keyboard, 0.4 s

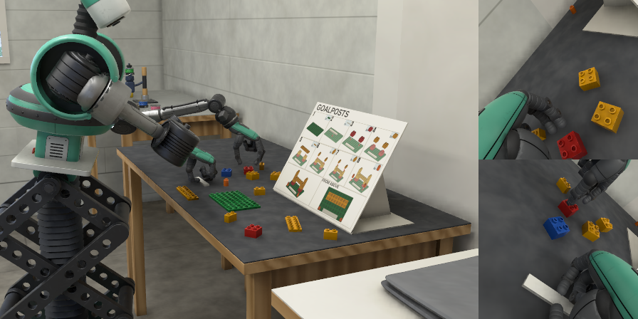R -119 503 1811, 0 100 -1, 92 0 39, 4, tips 18 33 106, 18 59 107, 7 44 71, -9 40 63, -21 39 57. L 30 454 1926, 0 100 0, -100 0 -5, 39, tips 15 -20 124, 24 -74 125, 7 -74 125, -10 -40 67, -21 -39 60. Base. Camera 499, 0 23 97, 100 0 0

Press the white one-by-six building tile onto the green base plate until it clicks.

R> d1 r14 s2 x4 thumb 0 2 0 index 0 -3 1 middle 0 0 -4 ring 0 0 -4 little 0 0 -3 L> x1
